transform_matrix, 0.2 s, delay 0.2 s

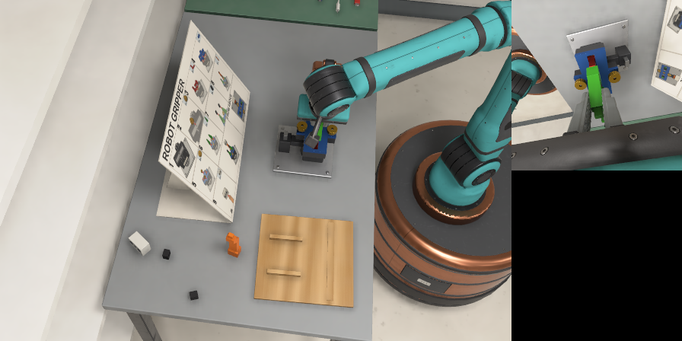R 596 -36 1016, -16 -33 -93, 90 -44 0, 17. Camera 1012 660 2082, -18 -49 -85, -95 32 2
matrix: 0.407 0.900 -0.158 0.596 0.838 -0.437 -0.327 -0.036 -0.363 0.000 -0.932 1.016; gripper: 0.017

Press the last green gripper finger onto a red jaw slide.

matrix: 0.407 0.900 -0.158 0.595 0.838 -0.437 -0.327 -0.036 -0.363 0.001 -0.932 1.006; gripper: 0.000
